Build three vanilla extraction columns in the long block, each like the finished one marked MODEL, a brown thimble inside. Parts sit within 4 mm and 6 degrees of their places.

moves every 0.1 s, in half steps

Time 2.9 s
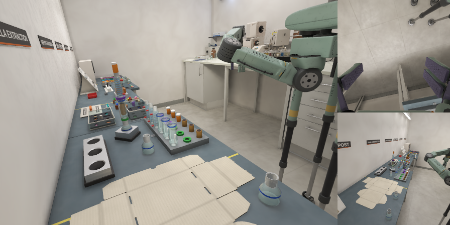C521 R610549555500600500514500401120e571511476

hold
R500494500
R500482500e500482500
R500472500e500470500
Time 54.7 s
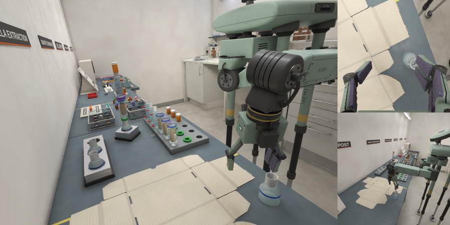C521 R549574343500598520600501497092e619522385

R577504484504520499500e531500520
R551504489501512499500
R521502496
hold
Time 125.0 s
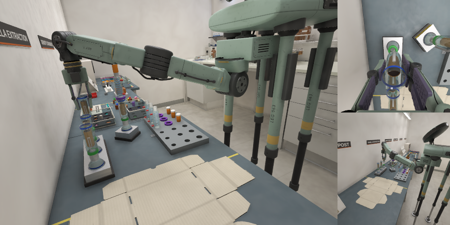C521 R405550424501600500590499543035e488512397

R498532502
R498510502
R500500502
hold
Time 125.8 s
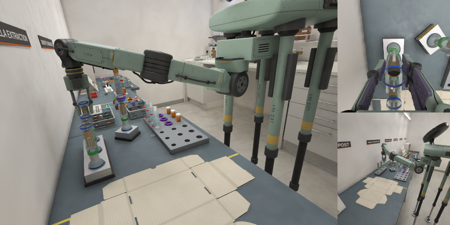C521 R405555424500600500590500543035e488514395

R500510500
R500510500
R500510500
R500510500
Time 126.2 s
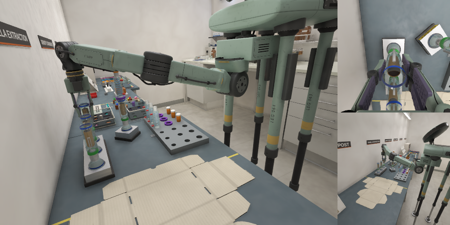C521 R405558424500600500590500543035e488515394

R500510500
R500510500
R500510500
R500508500
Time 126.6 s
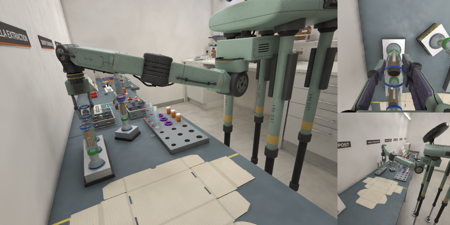C521 R405560424500600500590500543035e488516394

R500510500
R500510500
R500510500
hold
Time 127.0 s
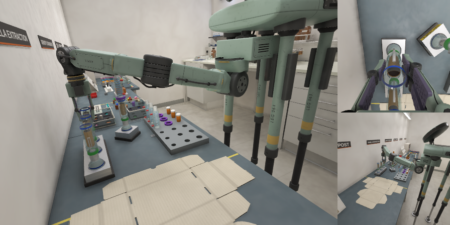C521 R405562424500600500590500543035e488517393

hold
hold
R500500500500500500512
hold
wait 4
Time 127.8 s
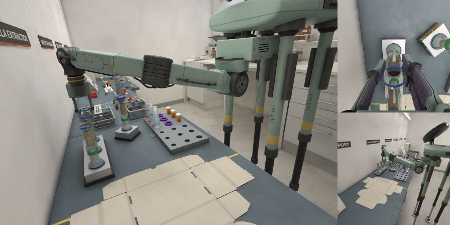C521 R405562424500600500590500543036e488517393

hold
hold
hold
hold
R500488500
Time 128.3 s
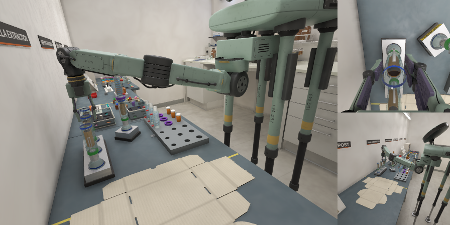C521 R405562424500600500590500543047e488517393

R500466500
R502436500
R502410500
R510410498500498500500
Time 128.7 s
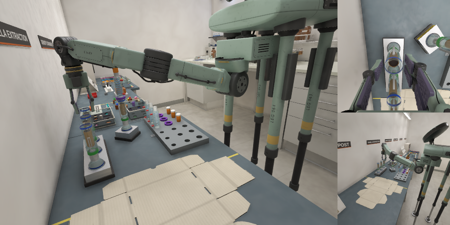C521 R405550424500600500590500543047e488512397

R522430494500494500500
R546466482500486500510
R572500472500478500500
R596520468500470500500
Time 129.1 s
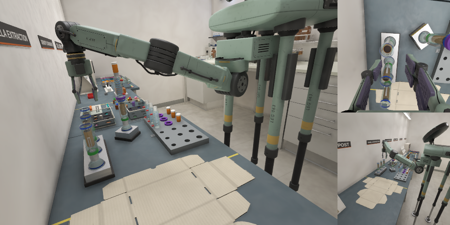C521 R414542421500600500586501551055e495507390

R608526472500466500500
R614528478502464498500
R614526486502462498500
R616528496502460498500
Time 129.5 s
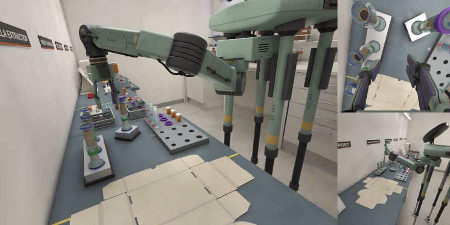C521 R436547416499600500571501571057e513506372

R612526508500460498500
R610528520500458498500e572496462
R602526534502458498500e550516468
R596526548502458498500e536516476
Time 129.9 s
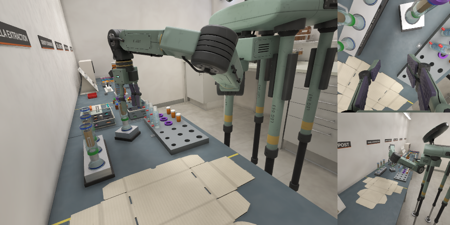C521 R458552420499600499548501588057e528505363

R588524560502458498500e524502488
R582518574502458498500e502504498
R574510586502460498500e482500508
R566514594502462498500e458506516
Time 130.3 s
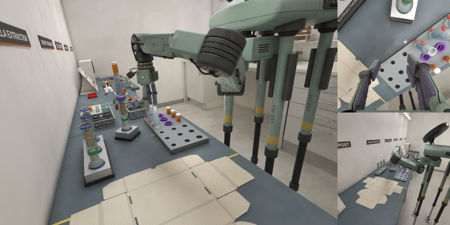C521 R475556434499600500520501598057e529506362

R564524600502462498500e440512524
R552544592502466498500e430524528
R538568580502472498500e434520530
R530588568502478498500e430540528
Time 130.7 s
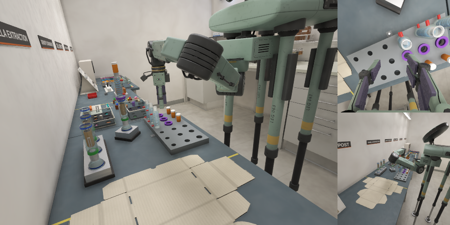C521 R486565453500600500496500600057e517508368

R524598558502484500500e434546528
R518592550502486500500e442538532
R512570538500490500500
R508544524500494500500
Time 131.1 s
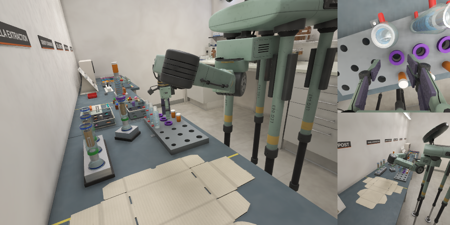C521 R490583463500600499486501599057e505515374

R504520510
hold
R500500500502500500500
hold
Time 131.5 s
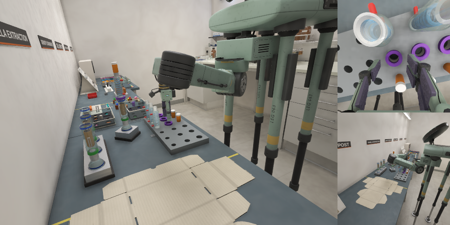C521 R490585464500600500485500599057e503516375

R498508500
R498524498
R500534498
R500532500
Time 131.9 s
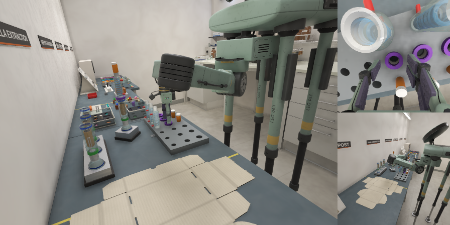C521 R490589464500600500485500599057e503518375

R500524500
hold
R500502500
hold
